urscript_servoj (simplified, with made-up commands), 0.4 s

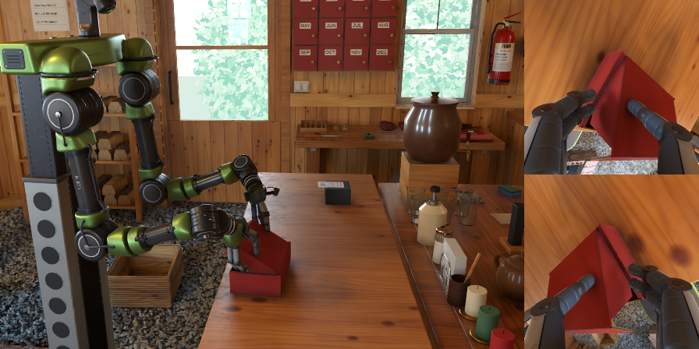R joints 5 -1 113 57 -76 116, 538 -120 941, 29 34 -90, -42 -79 -44, 47, tips 0 -33 146, 12 31 147, -12 32 147. L joints 4 -1 112 57 -75 116, 540 115 940, 29 -34 -89, 41 -80 44, 45, tips 0 32 146, 12 -29 146, -12 -30 146. Torso joints 654. Base. Camera 835 -1498 1650, -18 94 -30, 98 18 -1
right: servoj([0.0892, -0.0186, 1.9655, 0.9936, -1.3250, 2.0312])
right: rq_move(159)
right: set_thumb([0.000, -0.033, 0.146])
right: set_index([0.012, 0.031, 0.147])
right: set_middle([-0.012, 0.032, 0.147])
left: servoj([0.0730, -0.0163, 1.9586, 0.9901, -1.3133, 2.0244])
left: rq_move(164)
left: set_thumb([0.000, 0.032, 0.146])
left: set_index([0.012, -0.029, 0.146])
left: set_middle([-0.012, -0.030, 0.146])
set_torso([0.654])
set_base([0.000, 0.000, 0.0000])

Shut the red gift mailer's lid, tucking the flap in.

right: servoj([-0.0196, -0.0534, 2.1816, 0.7284, -1.3739, 2.3739])
right: rq_move(83)
right: set_thumb([0.000, -0.052, 0.145])
right: set_index([0.012, 0.050, 0.147])
right: set_middle([-0.012, 0.050, 0.147])
left: rq_move(169)
left: set_thumb([0.000, 0.029, 0.145])
left: set_middle([-0.012, -0.031, 0.146])
set_base([0.000, 0.000, 0.0001])
